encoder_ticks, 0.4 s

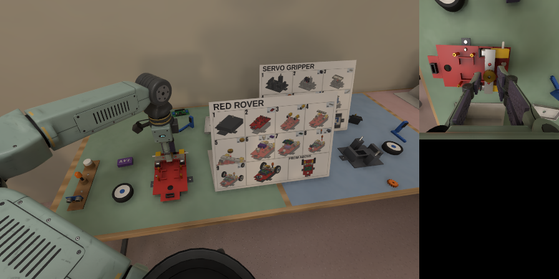R joints -66 108 91 112 74 83 -136, 673 71 88, 0 0 -100, 100 2 0, 32. Torso joints 621. Base. Head -8 45. Camera 237 -11 573, 70 -10 -71, -14 -99 0
1292,3276,3078,3327,2885,2989,498,32,621,0,0,2048,1957,2559

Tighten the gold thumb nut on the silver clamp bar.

1293,3310,3101,3328,2862,2957,203,11,621,0,0,2048,1957,2559
